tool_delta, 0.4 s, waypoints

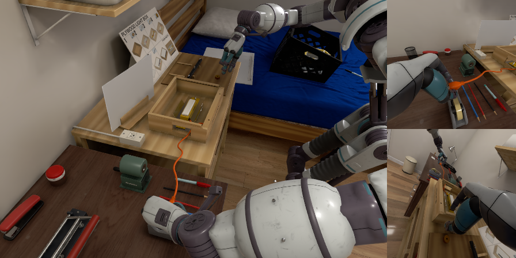R 185 612 1117, -19 96 -18, -56 -26 -79, 25, tips 22 26 153, 22 90 155, 9 54 93. L -44 672 407, 9 84 53, 96 6 -26, 10, tips 22 -35 153, 24 -75 155, 9 -56 78. Base. Camera 764, 3 66 75, 100 -4 0

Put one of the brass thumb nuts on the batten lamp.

R454460492514506554500t500500500i500500500m500500500 L500500499500500500490t502476493i504521492m500500501
